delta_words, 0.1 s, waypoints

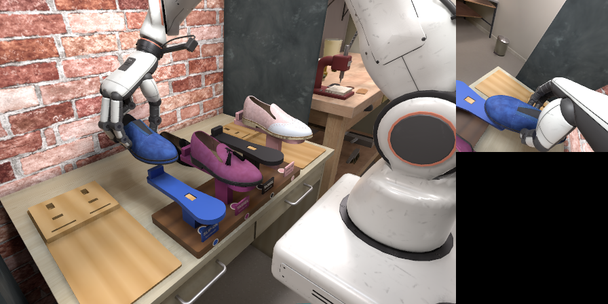R -224 284 617, 2 100 1, -68 2 -73, 55, tips 22 28 176, 34 106 178, 9 103 178, -14 60 80, -31 60 72. Base. Camera 495, 0 48 88, 100 0 0

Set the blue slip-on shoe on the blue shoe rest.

R right 48 up 2 near 43 cw 1 tipleft 1 close 14t502522496i499488498m500488496r500500500l501500500 B500500500
